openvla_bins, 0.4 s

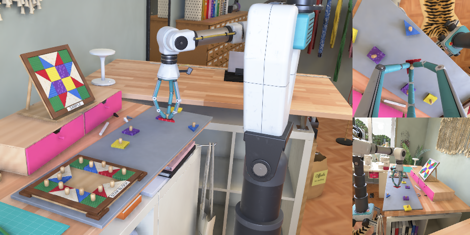R -34 -9 1411, -4 93 36, -23 34 -91, 9, tips 0 -11 199, 10 6 199, -8 5 200. Base. Camera 572, 4 -93 -36

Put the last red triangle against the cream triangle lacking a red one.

82 148 72 127 161 141 0 128 129 127 127 128 128 129 127 128 128 128 128
